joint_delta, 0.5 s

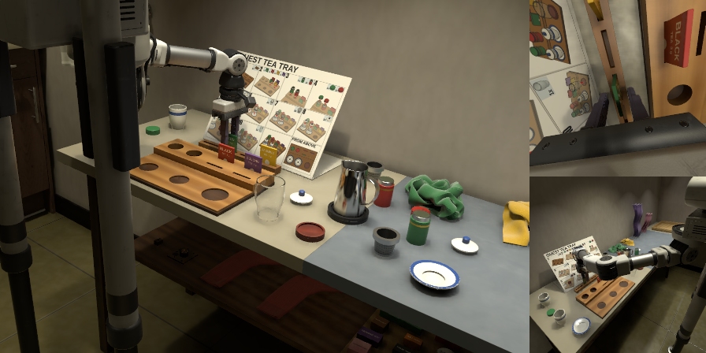R joints -58 88 99 80 91 81 67, 800 186 59, 0 0 -100, -100 -2 0, 34. Torso joints 681. Base. Camera -326 -719 611, 75 51 -42, 59 -80 7

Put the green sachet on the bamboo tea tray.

R500500500500501499500467
